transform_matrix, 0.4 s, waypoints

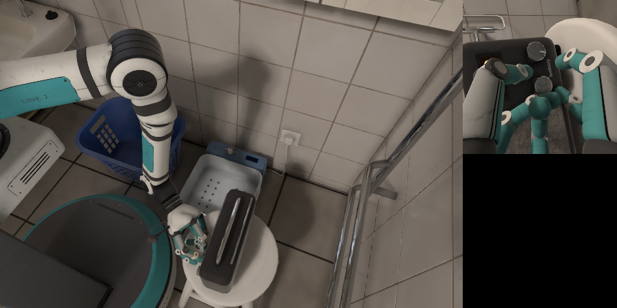R 138 -442 510, -45 -81 -38, 81 -19 -55, 37, tips 0 -29 147, 43 -14 147, 17 23 147, 13 -18 90, 15 5 117. Camera -61 -602 1376, 51 21 -83, 37 -93 0
matrix: -0.372 0.814 -0.446 0.138 0.553 -0.192 -0.811 -0.442 -0.746 -0.548 -0.379 0.510; gripper: 0.037; thumb: 0.000 -0.029 0.147; index: 0.043 -0.014 0.147; middle: 0.017 0.023 0.147; ring: 0.013 -0.018 0.090; little: 0.015 0.005 0.117

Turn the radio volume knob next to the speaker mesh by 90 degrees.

matrix: -0.371 0.814 -0.446 0.138 0.553 -0.192 -0.811 -0.442 -0.746 -0.548 -0.379 0.511; gripper: 0.022; thumb: 0.000 -0.017 0.147; index: 0.042 -0.014 0.146; middle: 0.010 0.013 0.144; ring: 0.012 -0.017 0.094; little: 0.017 0.006 0.113
